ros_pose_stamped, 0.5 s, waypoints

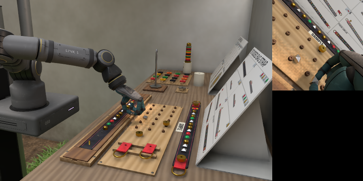R 509 3 813, 0 1 -100, 100 -3 0, 4, tips 15 26 90, 15 48 92, 5 37 54. Base. Camera 778 -741 1140, -32 91 -28, 94 33 1
pose: {position: {x: 0.5094, y: 0.0025, z: 0.8132}, orientation: {x: -0.719, y: -0.695, z: -0.003, w: 0.001}}
gripper: {position: 0.0037}
thumb: {thumb_x: 0.0146, thumb_y: 0.0261, thumb_z: 0.0902}
index: {index_x: 0.0154, index_y: 0.0476, index_z: 0.0917}
middle: {middle_x: 0.0054, middle_y: 0.0371, middle_z: 0.0536}
base: {forward: 0.0000, left: 0.0000, turn_left: 0.000}

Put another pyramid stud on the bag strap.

pose: {position: {x: 0.4595, y: -0.1138, z: 0.8124}, orientation: {x: -0.704, y: -0.710, z: 0.002, w: 0.000}}
gripper: {position: 0.0007}
thumb: {thumb_x: 0.0153, thumb_y: 0.0320, thumb_z: 0.0877}
index: {index_x: 0.0163, index_y: 0.0428, index_z: 0.0888}
middle: {middle_x: 0.0054, middle_y: 0.0371, middle_z: 0.0540}
base: {forward: 0.0002, left: 0.0002, turn_left: 0.000}
